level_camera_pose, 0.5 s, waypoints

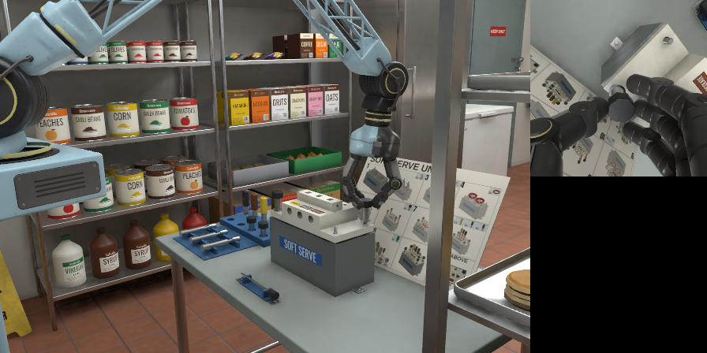R 232 316 1063, -11 99 1, -97 -11 23, 25, tips 0 -23 175, 30 16 176, 0 26 179, -30 16 176. Base. Camera 527, -1 23 97, 100 3 0
R558579516489599501403489523025t500500500i500500500m500500500r500500500 B500500500

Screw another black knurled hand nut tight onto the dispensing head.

R557580516499600506437495578010t500512496i500497500m500484495r500499499
